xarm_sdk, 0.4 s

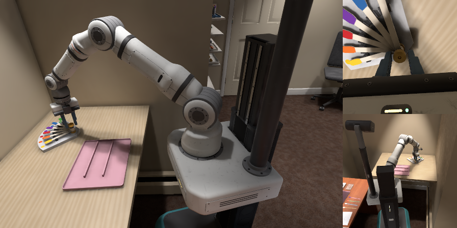R 583 -376 65, -1 1 -100, -92 -40 0, 32. Base. Camera 302 566 615, -20 -84 -51, -97 24 -2
arm.set_servo_cartesian([582.9, -375.7, 64.8, 179.9, 0.4, -66.7])
arm.set_gripper_position(247)
base.move(0.0, 0.0, 0.0)

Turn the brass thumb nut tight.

arm.set_servo_cartesian([583.2, -375.5, 65.1, 179.9, 0.4, -16.0])
